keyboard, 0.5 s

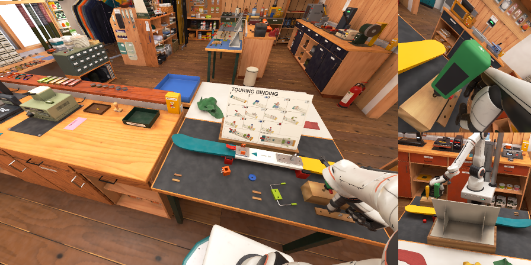R 571 632 184, 5 100 -8, 99 -7 -15, 9, tips 25 44 154, 25 86 156, 9 62 105, -14 58 93, -30 56 84. Base. Camera 700, 0 70 71, 100 0 0

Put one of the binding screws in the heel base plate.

> d28 f28 x1 thumb -2 -2 3 index -2 6 3 middle 0 0 4 ring 0 -1 3 little 0 0 2
